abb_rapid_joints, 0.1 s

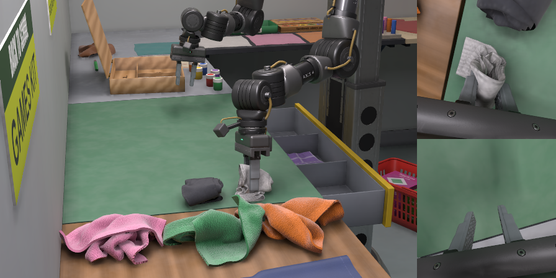R joints 0 18 -36 112 56 -100 -95, 377 -242 881, 14 -3 -99, 97 -21 14, 36. L joints 12 10 13 75 17 -80 -38, 480 481 821, 9 20 -98, -9 -97 -21, 23. Torso joints 933. Base. Camera 1090 1719 1437, -35 -87 -34, -92 38 -1
T_ROB_R: MoveAbsJ [-0.2,17.6,-35.9,111.5,56.0,-99.7,-95.1], vmax, fine, tool0;
T_ROB_R: g_MoveTo 36.0;
T_ROB_L: MoveAbsJ [11.5,10.0,13.4,74.9,17.4,-79.8,-38.0], vmax, fine, tool0;
T_ROB_L: g_MoveTo 23.2;
Set_torso [932.6];
Set_base [0.0,0.0,0.0];

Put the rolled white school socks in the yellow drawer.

T_ROB_R: MoveAbsJ [-0.2,17.7,-35.9,111.6,56.0,-99.7,-95.0], vmax, fine, tool0;
T_ROB_L: MoveAbsJ [11.1,10.1,13.3,76.1,17.6,-80.7,-38.0], vmax, fine, tool0;
T_ROB_L: g_MoveTo 22.3;
